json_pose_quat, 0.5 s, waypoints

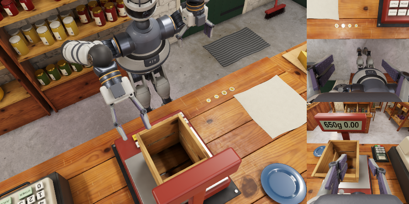R 622 -275 331, 80 1 -60, 1 -100 0, 60. L 326 110 277, 0 0 -100, 0 -100 0, 120. Camera 969 -313 886, -58 18 -79, 44 89 -12
{"right": {"position": [0.622, -0.275, 0.331], "rotation": [0.004, -0.895, -0.004, -0.445], "gripper": 0.060}, "left": {"position": [0.326, 0.110, 0.277], "rotation": [0.000, 1.000, 0.001, 0.000], "gripper": 0.120}}

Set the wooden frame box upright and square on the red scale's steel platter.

{"right": {"position": [0.612, -0.275, 0.343], "rotation": [0.004, -0.897, -0.004, -0.443]}, "left": {"rotation": [0.000, 1.000, 0.000, 0.000]}}
